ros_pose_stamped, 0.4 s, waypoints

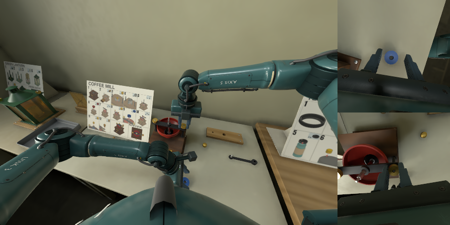R 450 -79 186, 1 0 -100, -17 -99 0, 22. L 278 -78 49, -9 -49 -86, -98 18 0, 53. Base. Head -2 41. Camera 114 -2 557, 75 -2 -66, -3 -100 0
right_pose: {position: {x: 0.4501, y: -0.0794, z: 0.1856}, orientation: {x: 0.997, y: -0.083, z: 0.005, w: 0.001}}
right_gripper: {position: 0.0223}
left_pose: {position: {x: 0.2775, y: -0.0780, z: 0.0494}, orientation: {x: 0.618, y: -0.742, z: 0.166, w: 0.201}}
left_gripper: {position: 0.0528}
base: {forward: 0.0000, left: 0.0000, turn_left: 0.000}
head: {pan: -0.031, tilt: 0.719}

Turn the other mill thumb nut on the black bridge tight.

right_pose: {position: {x: 0.4468, y: -0.0799, z: 0.1855}, orientation: {x: 0.845, y: -0.534, z: 0.006, w: 0.003}}
right_gripper: {position: 0.0132}
left_pose: {position: {x: 0.2771, y: -0.0782, z: 0.0497}, orientation: {x: 0.618, y: -0.742, z: 0.166, w: 0.200}}
base: {forward: 0.0000, left: -0.0001, turn_left: 0.000}
